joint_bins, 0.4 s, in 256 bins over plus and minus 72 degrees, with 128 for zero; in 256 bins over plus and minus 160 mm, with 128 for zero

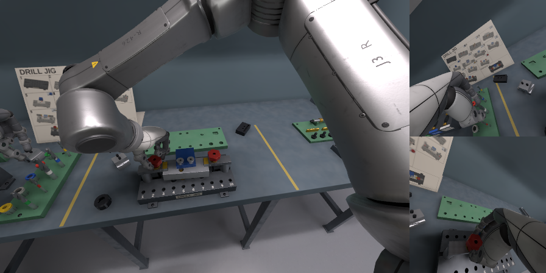R joints 126 21 -96 103 -86 87 -45, 450 85 118, -1 1 -100, 84 -54 -1, 29, tips 15 28 134, 26 74 135, 7 72 135, -11 45 61. L joints 103 109 -84 127 -95 72 -125, 462 381 192, 0 0 -100, -97 -23 0, 6, tips 16 -34 134, 17 -67 135, 7 -47 80, -11 -43 71. Torso joints 618. Base. Head -9 41. Camera 137 -10 465, 74 -12 -66, -16 -99 0

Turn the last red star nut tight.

123 117 119 96 169 149 181 34 128 128 129 128 128 128 128 128 128 128 129 128 128 128 128 128 128 128 128 16 128 128 128 128 128 128 128 128 128 128 128 128 128 128 128 128 128 128
